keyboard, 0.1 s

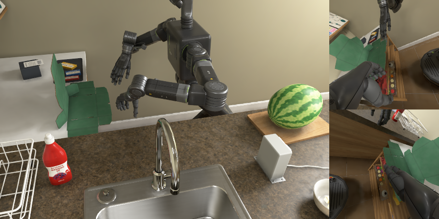R -204 801 1431, 8 99 15, -46 17 -87, 30, tips 55 103 74, 27 143 97, 4 153 102, -18 145 97, -40 123 86. L -146 776 1054, -1 100 0, 62 1 -79, 60, tips 15 -10 124, 21 -84 125, 4 -84 125, -12 -85 121, -27 -87 109. Base. Camera 1740, 1 59 81, 100 -2 0

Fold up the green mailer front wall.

L> a2 w1
